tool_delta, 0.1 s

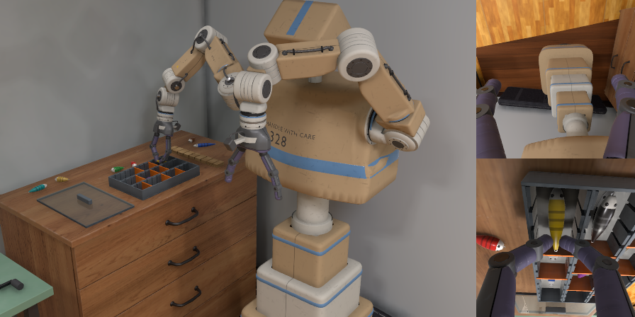R -299 811 1978, -17 96 -21, 78 0 -63, 6, tips 0 -11 146, 0 11 147. L 31 562 1207, 0 100 0, -77 0 64, 126, tips 0 75 146, 0 -74 147. Base. Camera 856, 0 38 93, 100 0 0

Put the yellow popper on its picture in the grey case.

R501500503500500500494t500504498i500494498 L500500500
